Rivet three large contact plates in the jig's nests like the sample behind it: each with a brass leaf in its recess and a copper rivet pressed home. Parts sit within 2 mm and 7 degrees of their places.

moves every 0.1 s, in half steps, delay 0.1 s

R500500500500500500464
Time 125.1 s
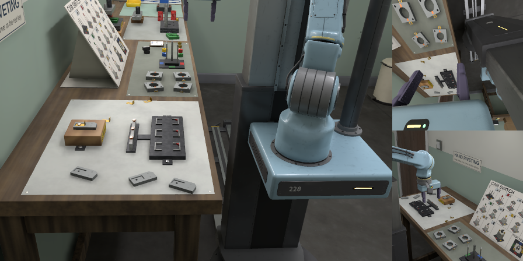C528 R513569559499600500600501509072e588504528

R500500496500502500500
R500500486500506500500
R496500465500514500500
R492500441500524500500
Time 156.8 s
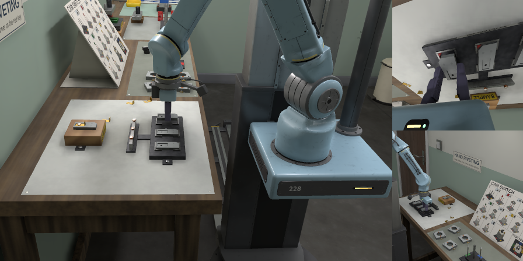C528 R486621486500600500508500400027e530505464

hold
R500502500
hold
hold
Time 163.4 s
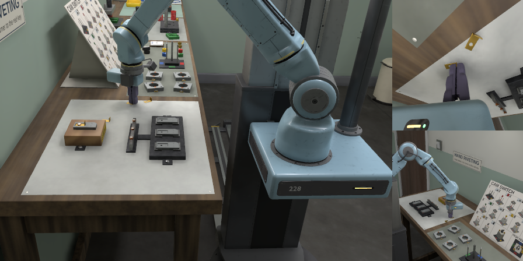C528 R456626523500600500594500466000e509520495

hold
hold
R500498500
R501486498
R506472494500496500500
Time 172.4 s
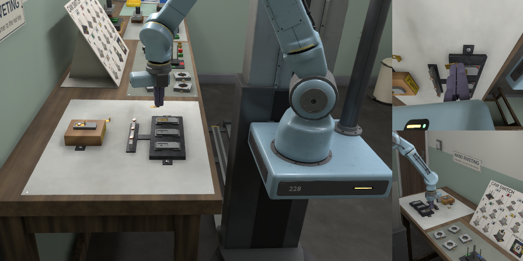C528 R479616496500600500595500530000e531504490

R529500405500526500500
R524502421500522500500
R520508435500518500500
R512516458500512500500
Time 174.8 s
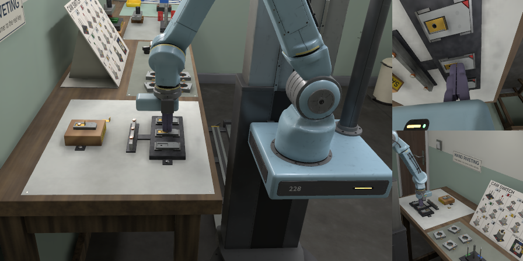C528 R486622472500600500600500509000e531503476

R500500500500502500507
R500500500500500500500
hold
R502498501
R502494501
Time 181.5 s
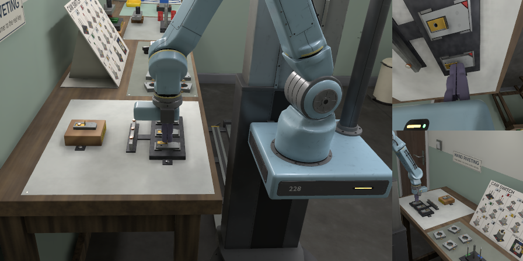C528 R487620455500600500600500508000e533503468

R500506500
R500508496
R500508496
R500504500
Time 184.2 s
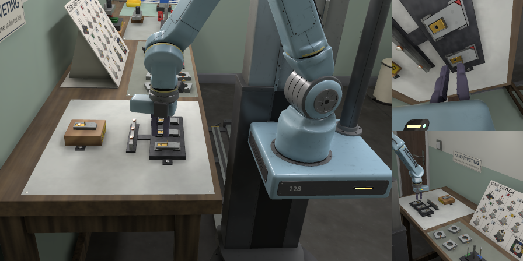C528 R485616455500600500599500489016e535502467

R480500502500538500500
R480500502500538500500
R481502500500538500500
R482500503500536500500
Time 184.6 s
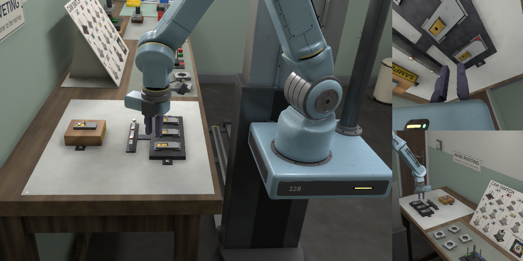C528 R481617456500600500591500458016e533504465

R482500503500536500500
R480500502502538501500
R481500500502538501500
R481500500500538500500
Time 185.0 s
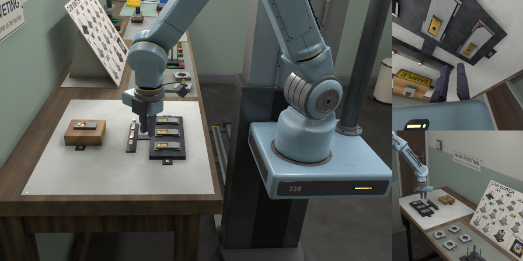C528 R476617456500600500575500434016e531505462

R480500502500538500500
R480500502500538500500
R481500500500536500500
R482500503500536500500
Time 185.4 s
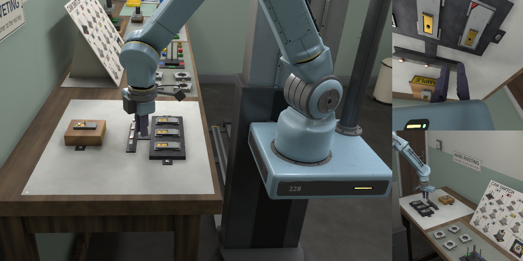C528 R472617456500600500553500415016e529507459

R480500502500538500500
R480500502500538500500
R483500501500536500500
R486500500500530500500
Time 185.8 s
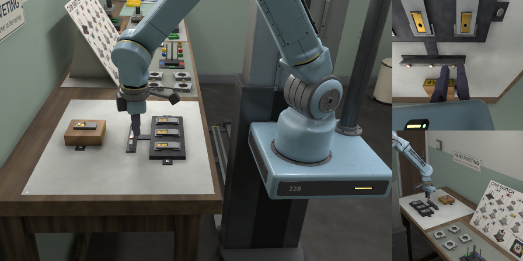C528 R468617457500600500527500404016e527509456

R490504501500522500500
R492508502500514500500
R494508501500508500500
R497508501
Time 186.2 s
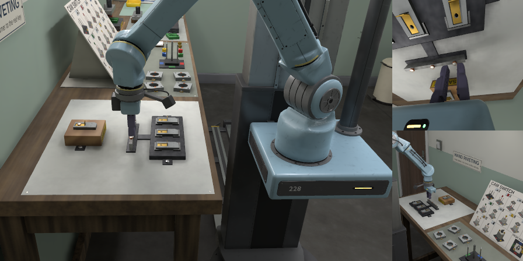C528 R466617457500600500511499401016e525511454

hold
hold
hold
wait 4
R500504500500498500500
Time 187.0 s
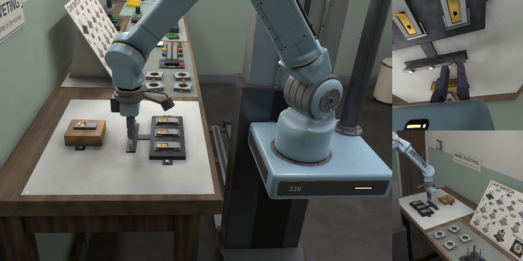C528 R465618457500600500508499400016e524511454

R500506500
R500510500
R500510500
R500508500
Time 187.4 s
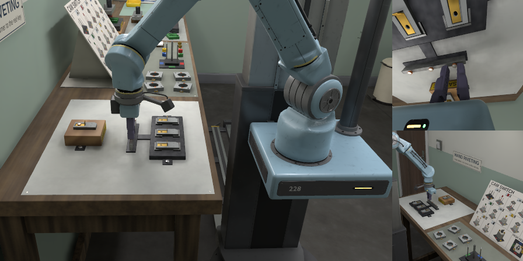C528 R465619457500600500509499400016e523512454

R499506502
hold
hold
R500500500502498501484
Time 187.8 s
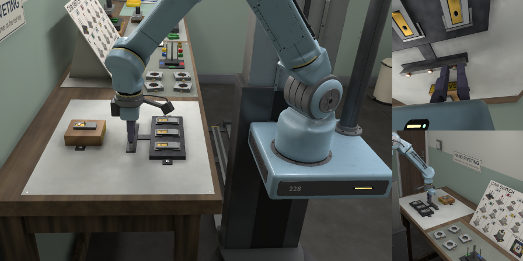C528 R465621457500600499509499400016e523513454

hold
R500500500500500500500
hold
hold
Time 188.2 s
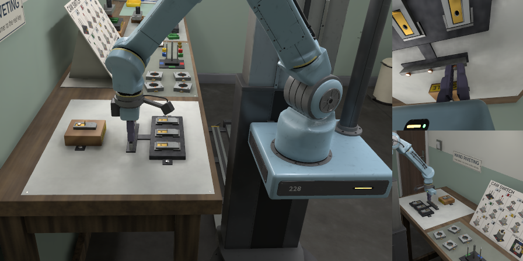C528 R465621457500600500510500401008e523512454

hold
R501498498
R503488499
R508478498
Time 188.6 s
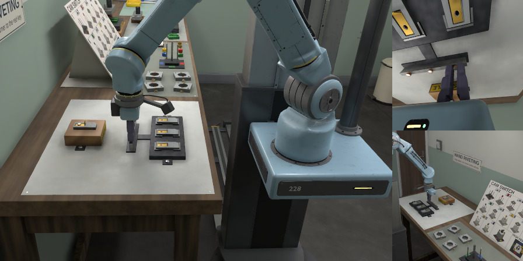C528 R465621457500600500510500400008e523512454

R529480495
R553488491500502500500
R572494487
R577500487
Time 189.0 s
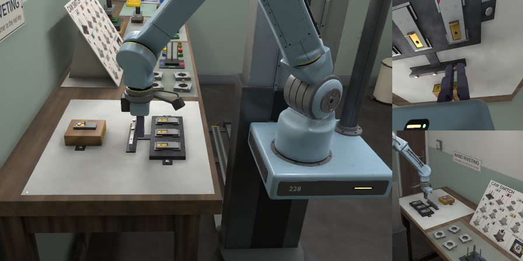C528 R473617456500600500509500400007e529508454

R556510490
R535516494
R514514497
R506508499500502500500
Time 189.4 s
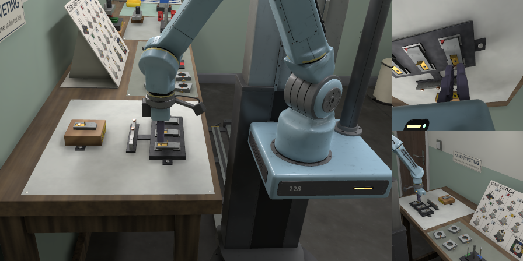C528 R484619454500600500509500400007e535505454

R500504500
hold
hold
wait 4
R500504500
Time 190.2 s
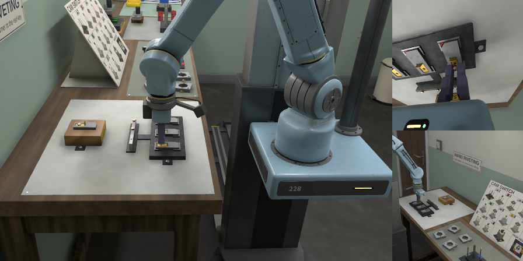C528 R484620454500600500508500400007e535505454

R502506501
R502508501
R500508500
R498508499
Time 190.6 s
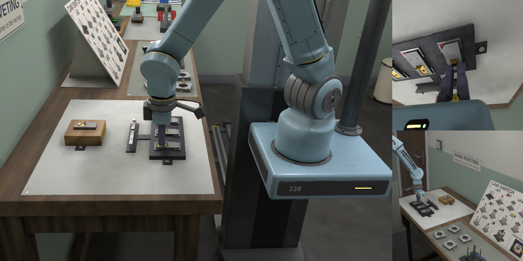C528 R484621454500600500508500400007e534506454

R500508500
hold
hold
hold
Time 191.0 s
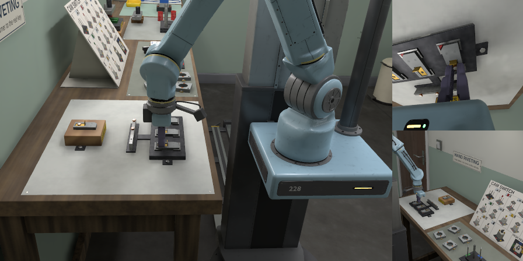C528 R484622454500600500508500400007e533506453

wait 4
R500500500500500500510
R500500500500500500509
hold
hold
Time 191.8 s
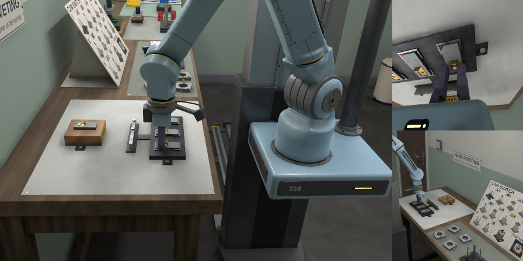C528 R484622454500600500508500400017e533506453

hold
R501494498
R501488498
R500488507
R498496518
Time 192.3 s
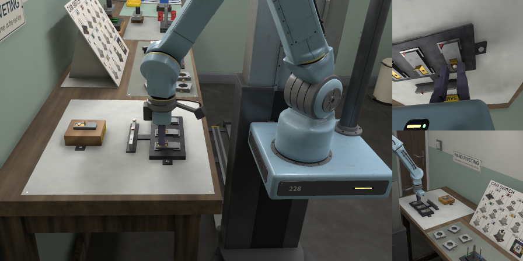C528 R484621454500600500508500400017e534506453

R498506515
R498514506
R500516500
R500518500
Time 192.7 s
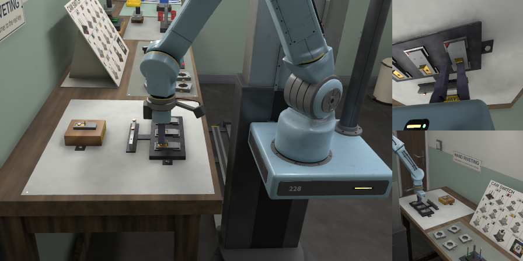C528 R484622456499600500508500400017e533506455

R500520500
hold
hold
R500506500
R499494502
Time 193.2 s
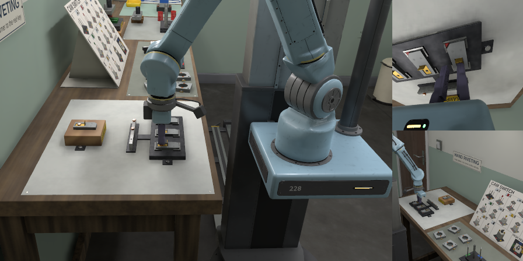C528 R484622456499600499508499400017e533506455

R491478506
R480468513
R454476528
R434488541
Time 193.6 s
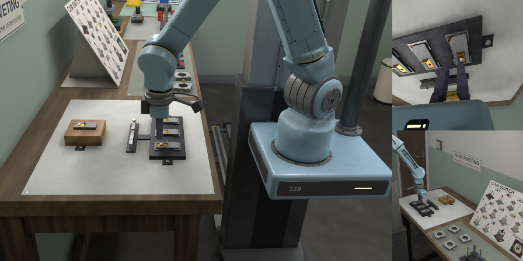C528 R483619457500600500508500400017e535505456

R429498545
R438500541
R456506529
R473510516
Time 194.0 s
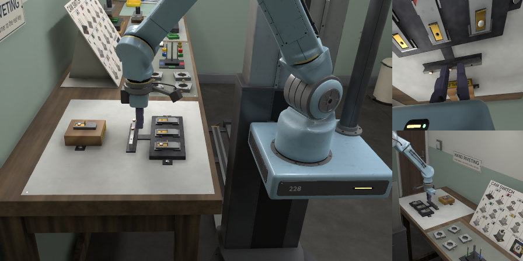C528 R468616466500600500508500400017e526509459

R489510507500500500500
R496506502
hold
hold
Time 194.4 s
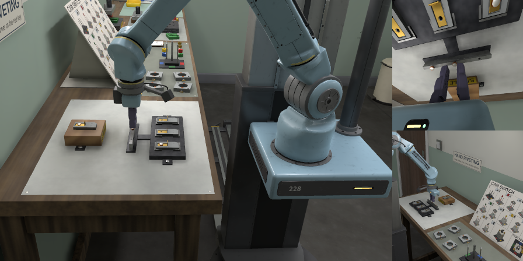C528 R464618469500600500508500400017e522511460

hold
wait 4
R498504499500498500500
R498508499500496500500
R498510499
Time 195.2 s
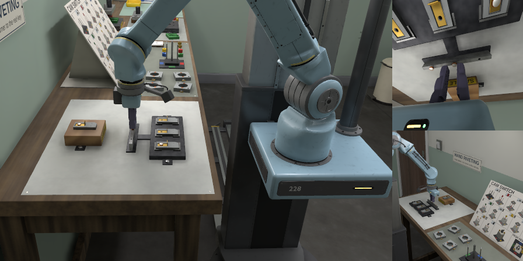C528 R464619469500600500509500400017e522511460

R499510502
R501508503
R501506503
hold
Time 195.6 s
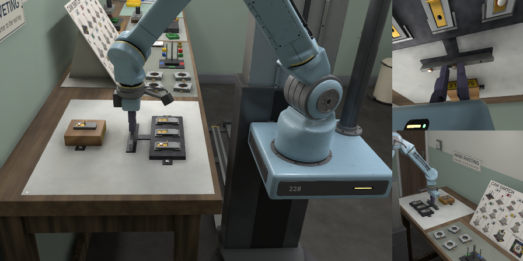C528 R464621469500600500510500400017e521512460

R500502500
R500500500500500500484
hold
R500500500
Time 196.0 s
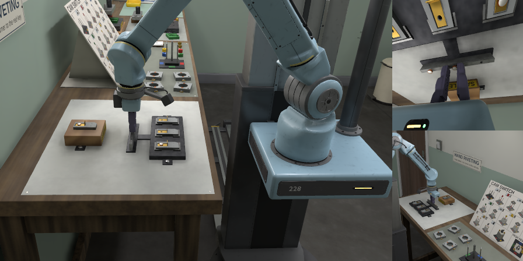C528 R464621469500600500510500400011e521512460

hold
hold
hold
R500498500
R500488500
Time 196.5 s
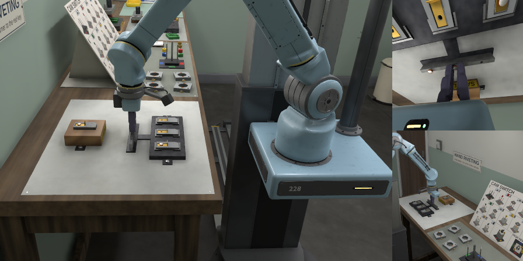C528 R464621469500600500510500400008e521512460

R507480500
R529480502
R553486505500502500500
R571494507
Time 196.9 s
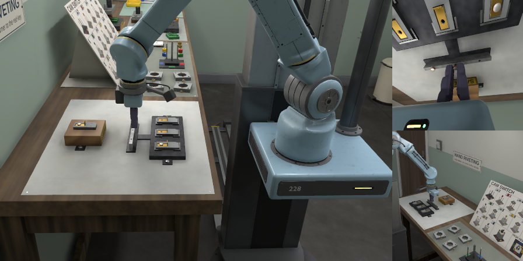C528 R467618469500600500510500400008e524510460

R576500508
R558508506
R534516502
R513516501501502498500
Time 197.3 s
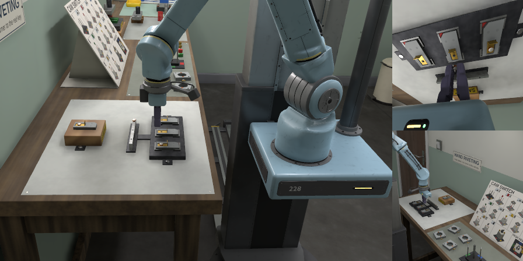C528 R481618471499600500509500400008e533504462

R504510500
R500504500500500500500
hold
hold
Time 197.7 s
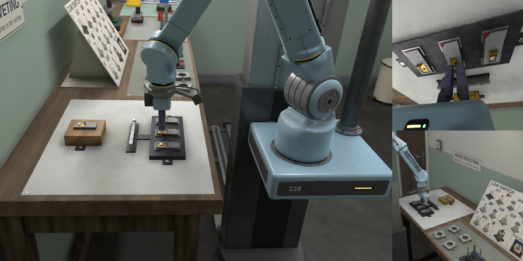C528 R483620471500600500508500400008e532505462

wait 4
R498502499
R498506499
R498508499
R500508500
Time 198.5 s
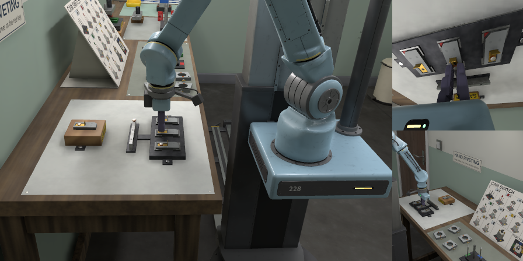C528 R483621471500600500508500400008e531505462

R500508500
R500508500
hold
hold
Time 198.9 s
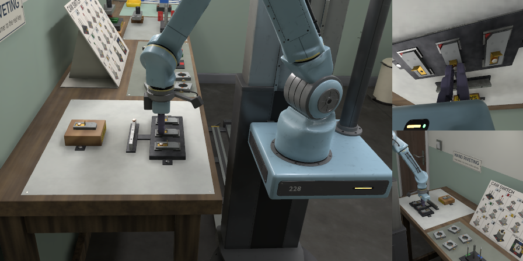C528 R482622471500600500508500400008e530506462

hold
R500500500500500500510
R500500500500500500508
hold
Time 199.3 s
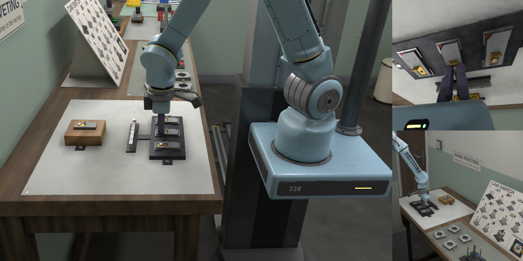C528 R482622471500600500508500400011e530506462

hold
hold
R501494498
R501488498
R500488507
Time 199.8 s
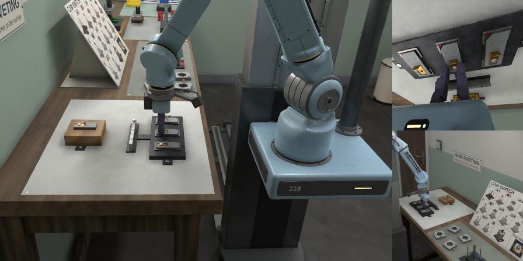C528 R483622470500600500508500400016e530506462

R498496518
R498504518
R500512507
R500516500
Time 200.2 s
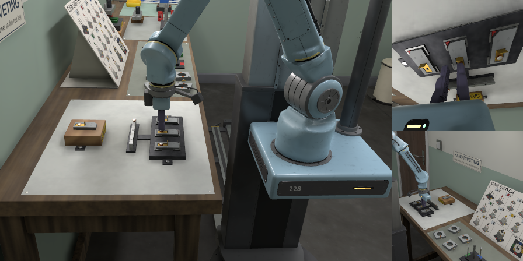C528 R482621473500600500508500400016e531505463

R500518500
R500518500
hold
hold
R500506500
